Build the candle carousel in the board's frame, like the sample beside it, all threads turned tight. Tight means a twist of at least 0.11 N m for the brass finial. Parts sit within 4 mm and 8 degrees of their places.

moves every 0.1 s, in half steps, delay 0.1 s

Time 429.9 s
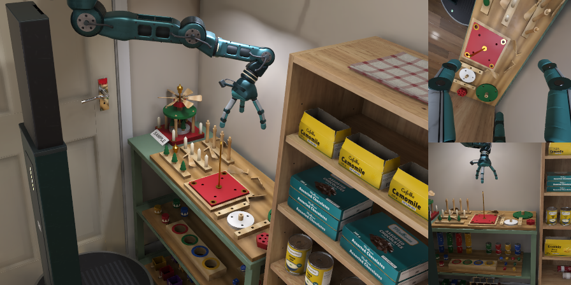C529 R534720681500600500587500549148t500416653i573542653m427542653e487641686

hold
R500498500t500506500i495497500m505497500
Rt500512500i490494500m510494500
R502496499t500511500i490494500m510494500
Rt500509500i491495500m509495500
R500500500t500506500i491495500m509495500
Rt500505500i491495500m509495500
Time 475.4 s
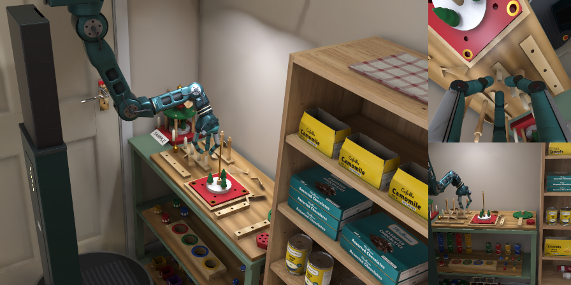C529 R502769709500600499421500561022t500479652i516509651m483510651e429716693

Rt500498501i504502502
R499512498
R497536499
R497550499t500504500i496498500m504498500
R500546500
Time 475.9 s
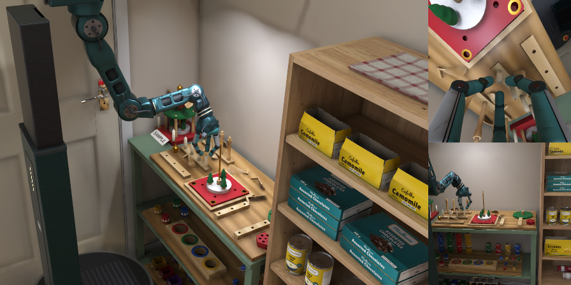C529 R502772709499600500421499561026t500479652i518510652m482511652e428716693

R500528500501500497500t500505500i496497500m504498500
R500512500t500505500i496497500m504498500
Rt500505500i496498500m504498500
Rt500505500i496497500m504498500
Rt500501500i498499500m501500500
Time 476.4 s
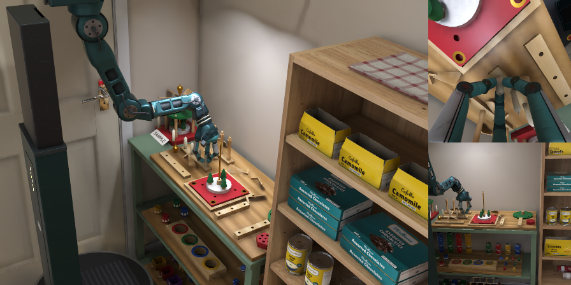C529 R502779709500600500421500561013t500486652i513507653m487508653e428716693

Rt500504498i494496497m506497497
Rt500509495i488493492m512493492
R500492500t500513493i483490489m517490489
R500474500i484491490m516491490
R506462494501496502500
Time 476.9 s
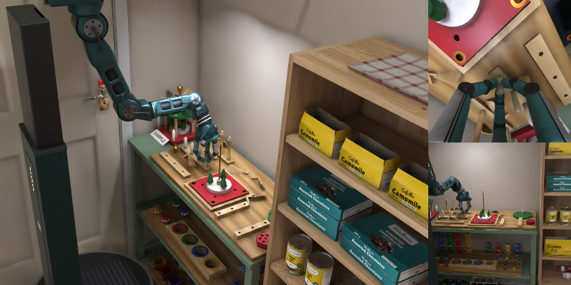C529 R502779709500600500421500561009t500488652i511506652m488507652e428716693

R523458483499488503500
R546464464498478505500
R572480440500468509500
R588492418501466511500
R589496408499476507500
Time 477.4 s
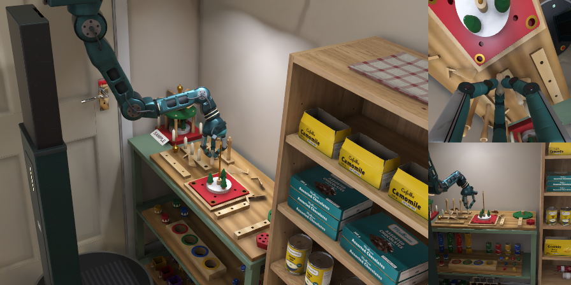C529 R511770702496600500413497549008t500488652i511506652m488507652e435714691

R584494402497486504500
R573496399498492496500
R564498399501492493500
R552502406501492490500
R539506424501492490500
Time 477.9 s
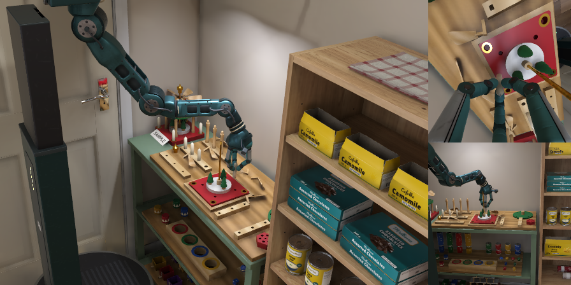C529 R532769677494600499407495535008t500488652i511506652m488507652e453704682

R525510450502494492500
R514510472501496493500
R507510487
R501508497499498498500
hold
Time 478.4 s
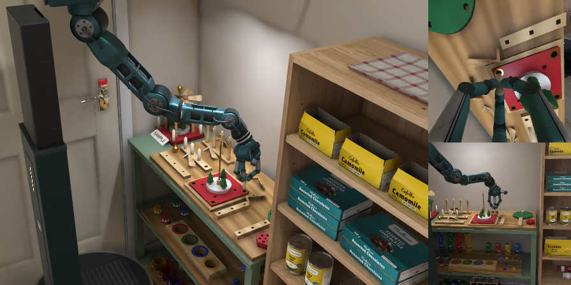C529 R539772664500600500405500531008t500488652i511506652m488507652e458700676

R500500500
hold
hold
hold
R501504502501500502500
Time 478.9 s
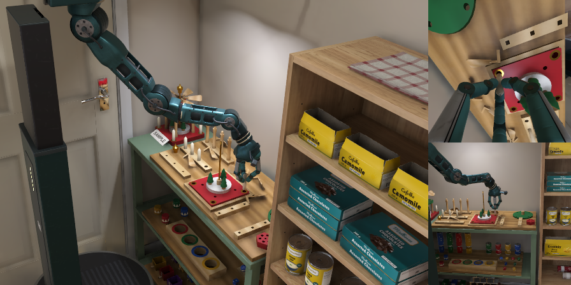C529 R539772664500600500405500530008t500488652i511506652m488507652e458700676

R502508499500500504500
R504508498
R502512499499500503500
R503522501
R500530500
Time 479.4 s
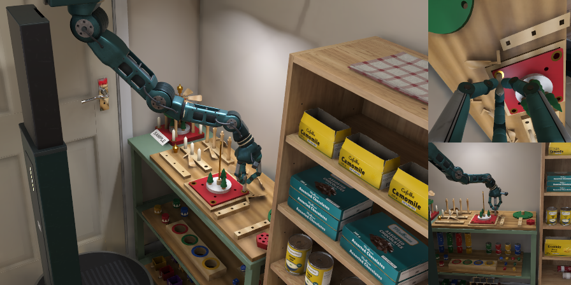C529 R539774664497600500405498530008t500488652i511506652m488507652e460698676

R500524500
R500512500
hold
hold
Rt500509495i488494493m511493493
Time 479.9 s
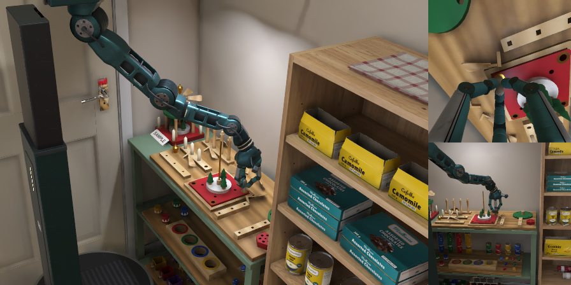C529 R539778664498600500405498530008t500488652i511506652m488507652e463695676

Rt500503499i496498498m504498498
Rt500499500i501500500m499500500
Rt500499500
Rt500498500i501501500m499501500
Rt500498500i502501500m498501500
Rt500494500i506503500m495503500
hold
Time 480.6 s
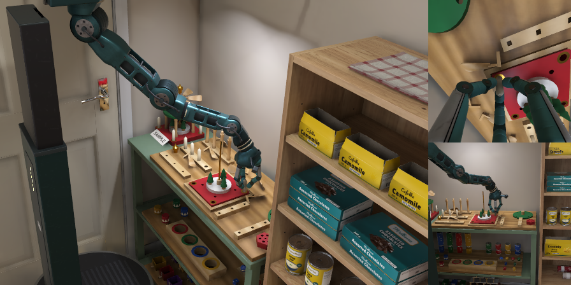C529 R539779664497600500405498530015t500485652i513508652m486508652e463695676

Rt500496500m497502500
R500498500t500498500
R500496500
R500484500
R500470500
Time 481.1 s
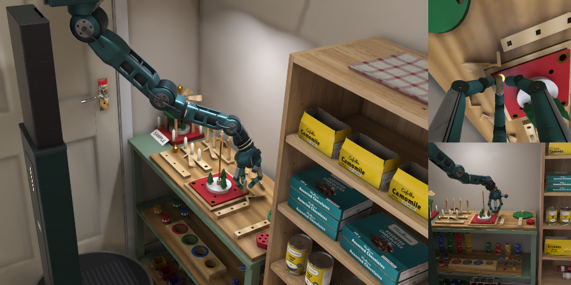C529 R539778664497600500405498530025t500480652i518510652m482510652e463695676

R498468501
R498474501
R498480501
R500482500
R499480503500502500500
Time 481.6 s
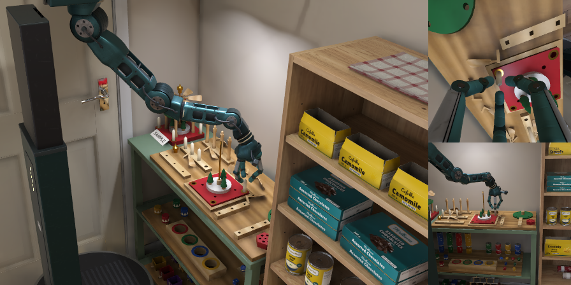C529 R539771664498600500405498530025t500479652i518510652m482510652e460698676

R496480509500504500500t500499500
R492484523500506500500
R486490537501508502500
R477496554499510503500
R466500571499510503500
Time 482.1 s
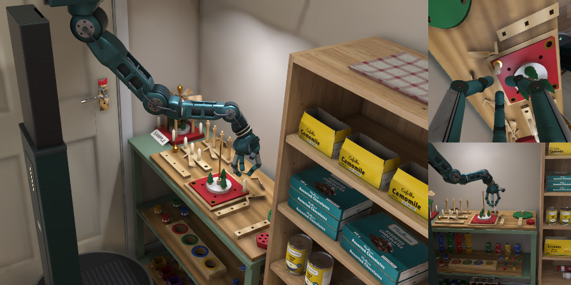C529 R537767670497600500406497535025t500479652i518510652m482510652e457701678

R450504588500510500500
R438504600500510500500
R425504600498508501500
R420500596497506499500
R415500591499504498500
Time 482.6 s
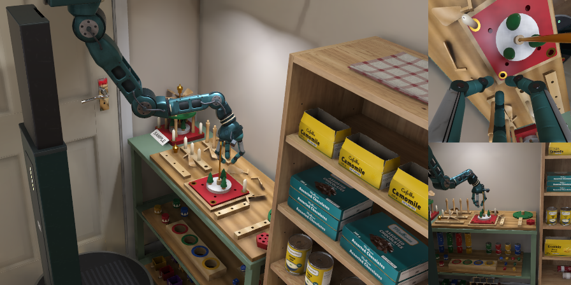C529 R521768693497600499410498543025t500479652i518510652m482510652e444710688

R415498591502504499500
R414498590502504499500
R419500585502504499500
R434508567502502499500
R457512546502502499500
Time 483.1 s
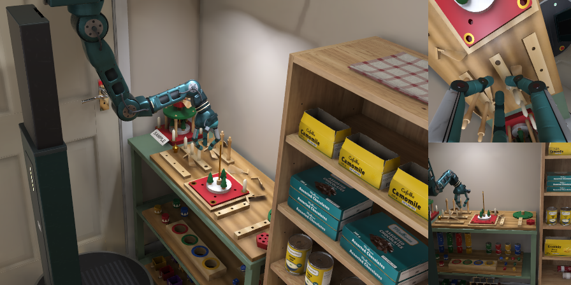C529 R499767716500600500411500546025t500479652i518510652m482510652e427716694

R478510523
R493504508
hold
hold
R500526500
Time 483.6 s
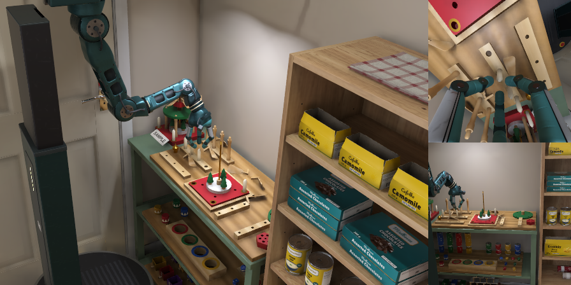C529 R495769720500600500412500547025t500479652i518510652m482510652e423717694

R501550502t500502500i498499500m502499500
R500552500t500504500i496498500m504498500
R501538502t500504500i496498500
R500520500t500504500i496497500m504498500
R500506500t500504500i496497500m504498500
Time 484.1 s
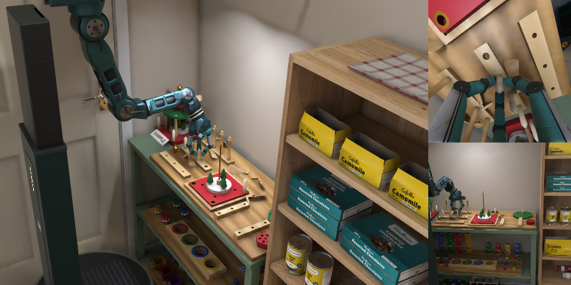C529 R495779721500600500412500547018t500482652i515508653m485509652e423717694

Rt500504500i496497500m504498500
Rt500504500i495497500m504498500
Rt500501500i498499499m501500500
Rt500505497i493496495m507496496
R500498500t500510495i487492492m513493492
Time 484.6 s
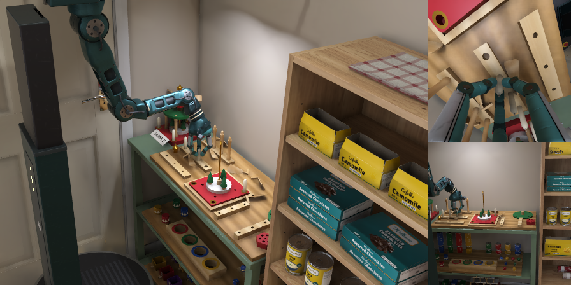C529 R495779721500600500411500547011t500485653i511507653m488507653e423717694

R500482500t500511494i486492491m514492491
R503466496501502502500
R516460482501512502500
R535466463501526502500
R563480436500540504500i486492492
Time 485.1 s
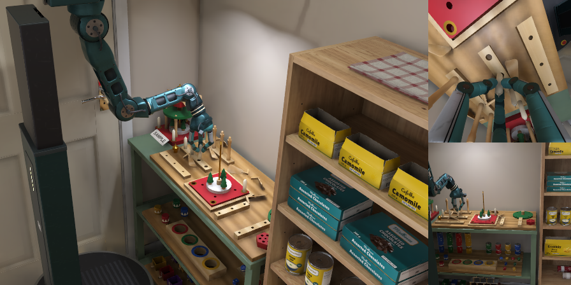C529 R497773718500600501414499551009t500487652i510506652m489506652e424717694

R583494414500550504500t500511495m514492492
R587494409498550501500t500511494i485491491m515491491
R578492417497542499500
R555496438498530496500
R534504461498520496500
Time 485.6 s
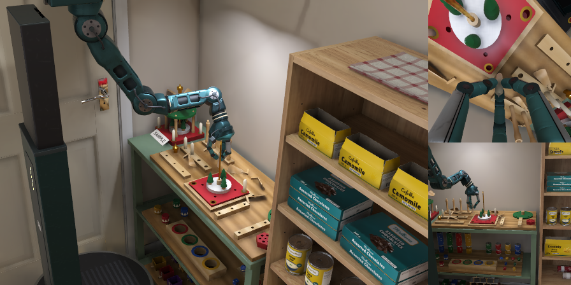C529 R517770698498600501441498581008t500487652i510506652m489506652e443710694

R515508481
R508508493499504498500
hold
R500502500499500498500
hold
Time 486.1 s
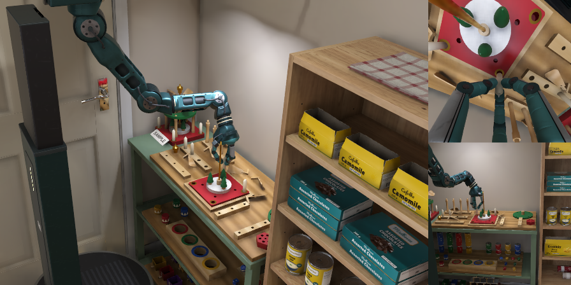C529 R521772694500600501447499585008t500487652i510506652m489506652e448707693

hold
hold
R498508501501500497500
R498516501
R497528499501500497500
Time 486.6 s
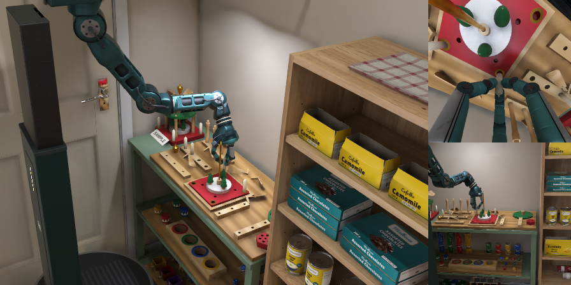C529 R520773694501600501447500585008t500487652i510506652m489506652e447707693

R499532498
R499524498
R500510500
hold
hold
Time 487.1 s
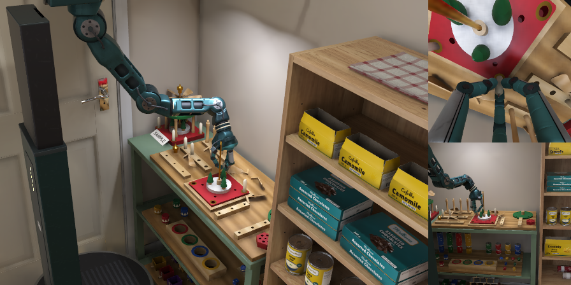C529 R520778694502600501447500585008t500487652i510506652m489506652e447707693

R500500500t500509496i489493494m511493494
Rt500503499i496498498m504498498
Rt500499500i501500500m499500500
Rt500499500
Rt500498500i501501500m499501500
Rt500498500i502501500m498501500
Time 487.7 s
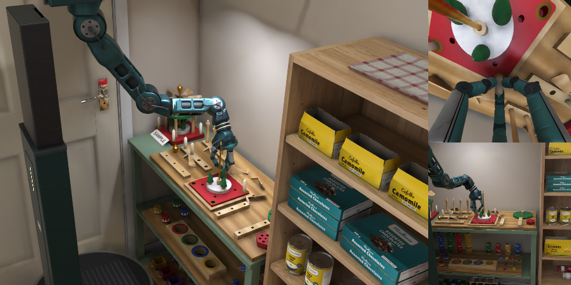C529 R520778694502600501447500585012t500485652i512507652m488507652e447707693

Rt500495500i506503500m495503500
hold
hold
hold
R500498500
R500484500
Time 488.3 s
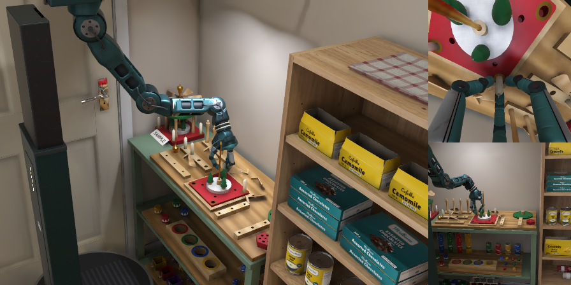C529 R520778694502600501447500585024t500480652i518510652m483510652e447707693

R500470500
R500464500
R499466503
R493466508501494502500
R486468517501490502500t500499500i501500500m499501500
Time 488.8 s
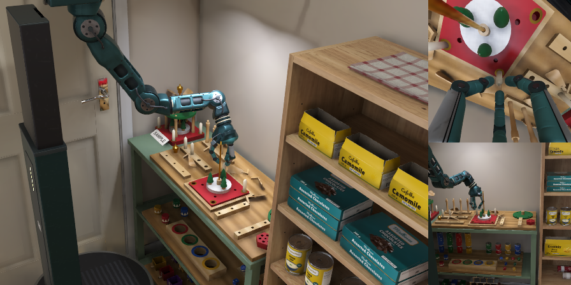C529 R520771694502600501446500584024t500480652i518510652m483510652e446708692

R475478529500486500500
R464490542502484499500
R452498558503480501500
R441502571501476502500
R432502585499472503500
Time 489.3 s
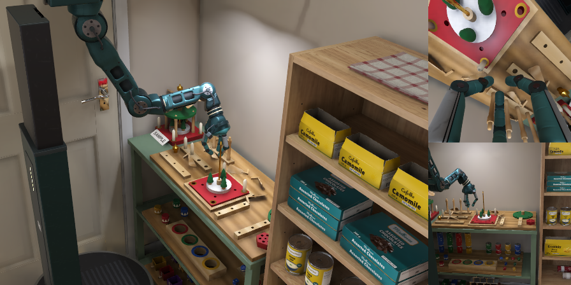C529 R511767705501600502434499575026t500479652i518511652m482511652e438712694

R426502595499470503500
R423502596499466503500
R424502591496464502500
R440508569498468501500
R459514547500478500500
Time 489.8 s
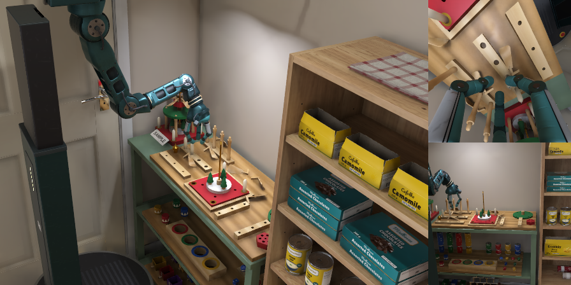C529 R491767728500600500415500553026t500479652i518511652m482511652e425716698

R480512522500488500500
hold
hold
hold
R500526500
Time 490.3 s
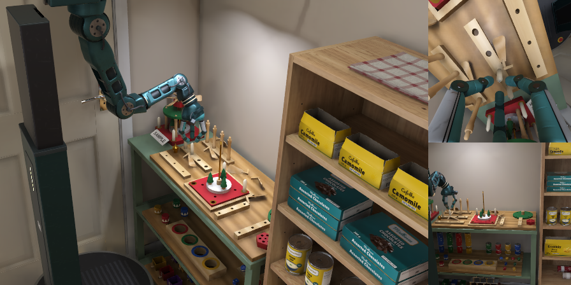C529 R487769732500600500411500546026t500479652i518511652m482511652e422717698

R500548500t500502500i498499500m502499500
R500550500t500504500i496498500m504498500
R500536500t500504500i496498500
R500520500t500504500i496497500m504498500
R500506500t500504500i496497500m504498500
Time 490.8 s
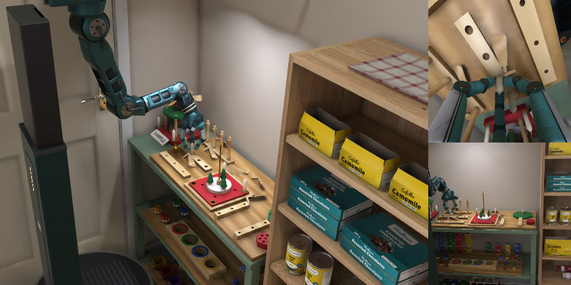C529 R487779732500600500411500546018t500483652i515509653m485509652e422717698

Rt500504500i496497500m504498500
Rt500504500i495497500m504498500
Rt500501500i499499500m501500500
Rt500504498i493496496m506496497
R500498500t500509495i487493492m512493492
R500482500t500513493i483490489m516490489
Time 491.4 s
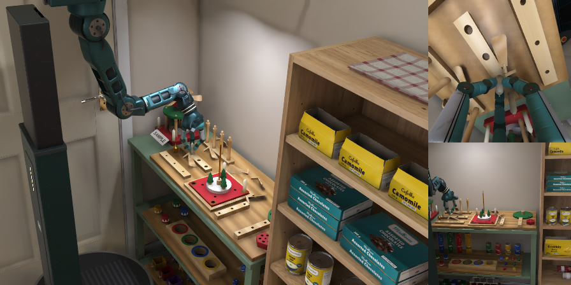C529 R487779732500600500411500546011t500486653i511507653m488507653e422717698

R500466496501502502500t500512494i484491490
R503460476503510501500m515491491
R506466449504522500500
R510482413504536500500
R511496382506548499500
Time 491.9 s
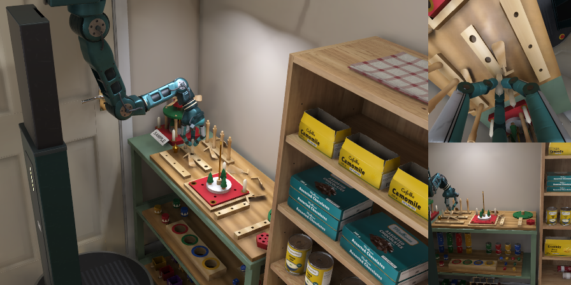C529 R488772727500600502415499553008t500487652i510506652m489506652e421718696

R513502368504554500500
R511500365503556501500
R513494368503554501500
R513492368501554502500
R517488368499552503500
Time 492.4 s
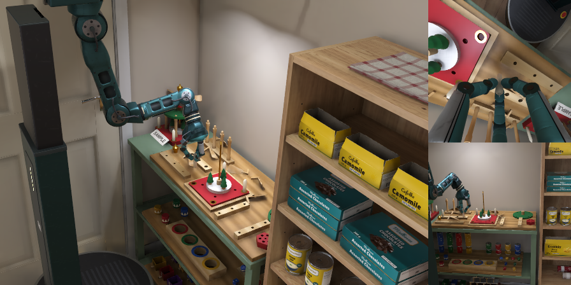C529 R492771695501600506448495585008t500487652i510506652m489506652e419719687

R524488369497552504500
R535490372495550503500
R547494377493548504500
R555500391493544504500
R555506409493538504500
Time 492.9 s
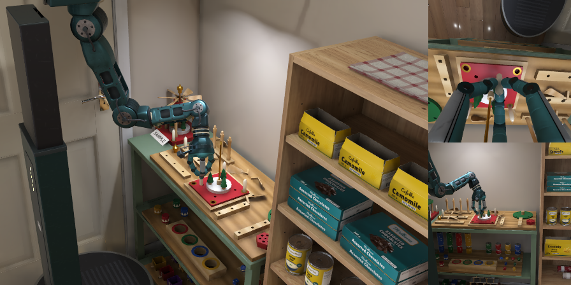C529 R499769661501600505491496600008t500487652i510506652m489506652e431716680

R543510436494526501500
R529512461494514501500
R516512482496506500500
R508508493
R502504499500502500500
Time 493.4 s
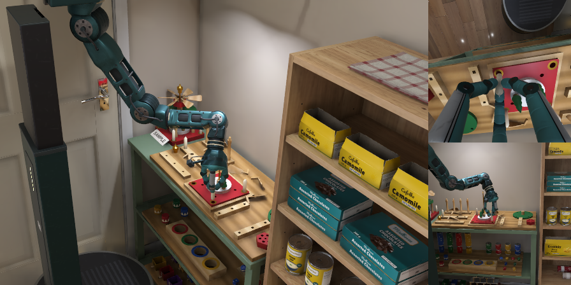C529 R509771646500600500513500599008t500487652i510506652m489506652e447708674

hold
hold
hold
hold
R498508501
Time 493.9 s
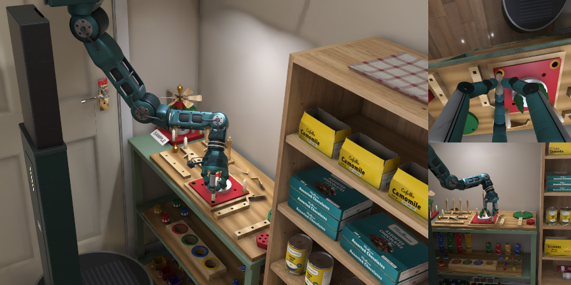C529 R510772646500600500514500599008t500487652i510506652m489506652e447708674

R498516501
R500526500
R500532500
R500524500i485491490m514491492
R500510500
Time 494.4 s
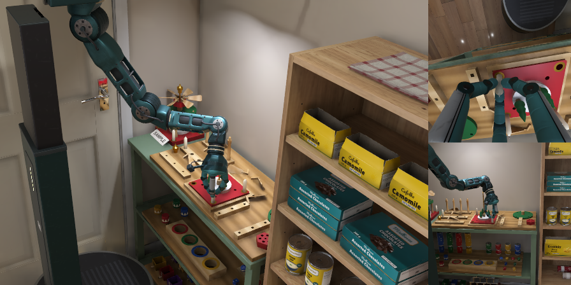C529 R509777646500600500513500599008t500487652i510506652m489506652e448707674

hold
hold
Rt500509495i489493493m511493493
Rt500503499i496498498m504498498
Rt500499500i501500500m499500500
Rt500499500m499501500
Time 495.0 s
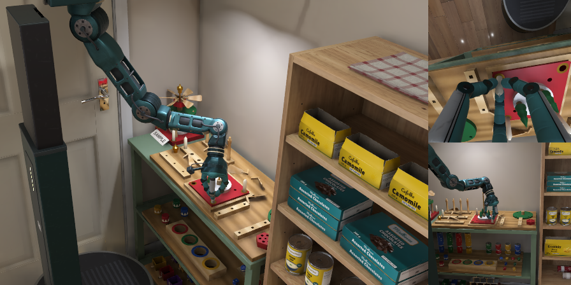C529 R509778646500600500513500599009t500487652i511506652m488507652e448707674

Rt500498500i501501500m499501500
Rt500498500i502501500m498501500
Rt500495500i506503500m496503500
hold
hold
Rt500498500m498501500
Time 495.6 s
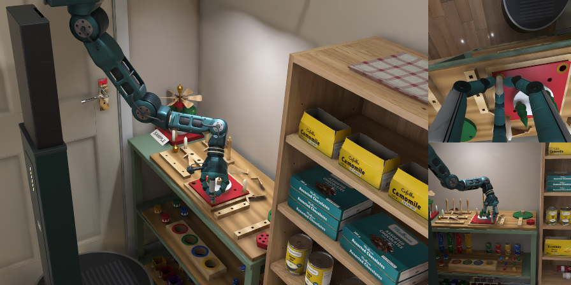C529 R509778646500600500513500599021t500481652i516509652m484509652e448707674

R500498500
R500482500
R498464501
R496450502502496499500
R491450512502490499500i501500500
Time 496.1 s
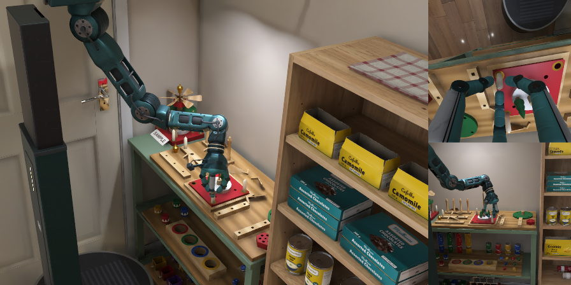C529 R509773646500600500513500599025t500479652i518510653m482510652e447708674

R467464543505470497500
R441484580508448498500
R427498605508432498500
R434504618506426499500
R447506624505422502500
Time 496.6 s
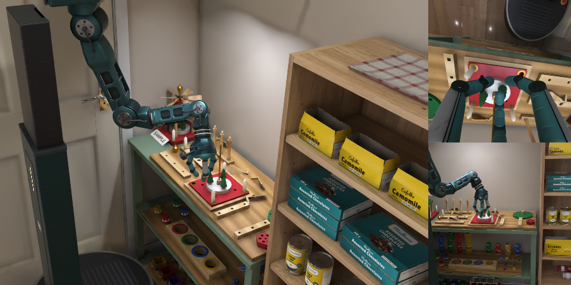C529 R497767663501600505473495596025t500479652i518511653m482510652e430716679

R461506626504422503500
R472504629500422504500
R478504632497422504500
R482502635498422501500
R485500636500422500500
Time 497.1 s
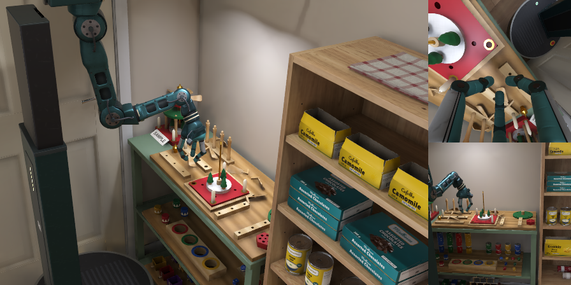C529 R488768696494600502417494556025t500479652i518511653m482510652e414720685

R486496637499420498500
R485496636501420497500
R480498636503420496500
R479502630504424495500
R484508604506438494500
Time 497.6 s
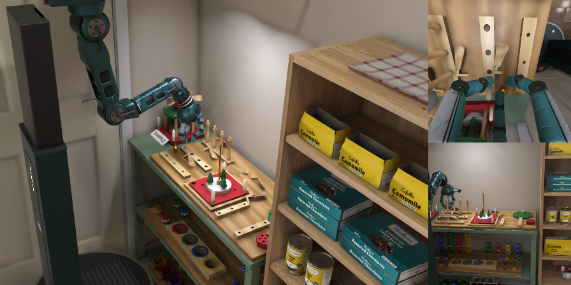C529 R482767731497600498401496488025t500479652i518511653m482510652e414720690

R490514574506458494500
R494512540505478497500
R499504514
hold
hold
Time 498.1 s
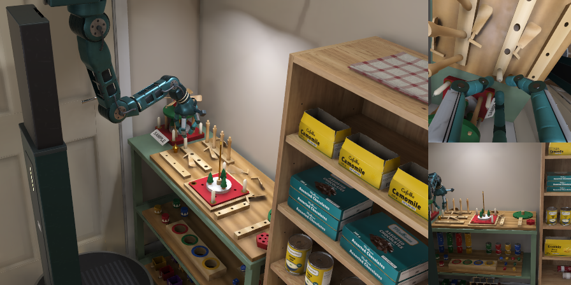C529 R480769744500600500408500461025t500479652i518511653m482510652e415719693

hold
R500524500
R502548499t500502500i497498500m502499500
R501550497t500504500i495497500m504498500
R502536499t500504500
